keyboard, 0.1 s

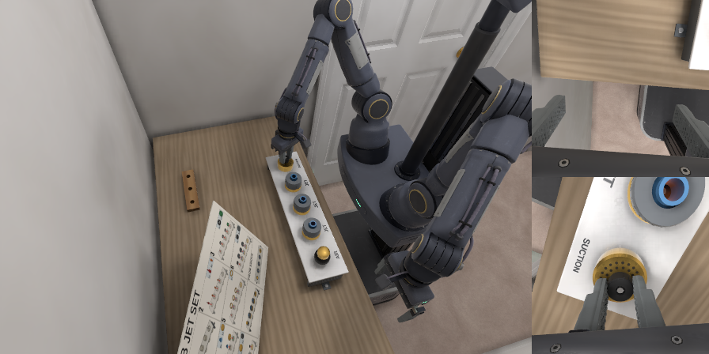R 75 885 767, -1 100 0, -73 0 -68, 25. L 312 804 255, -8 100 -2, -25 0 97, 110. Base. Camera 1812, 0 79 61, 100 0 0

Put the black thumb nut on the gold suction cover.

R> e12 x25
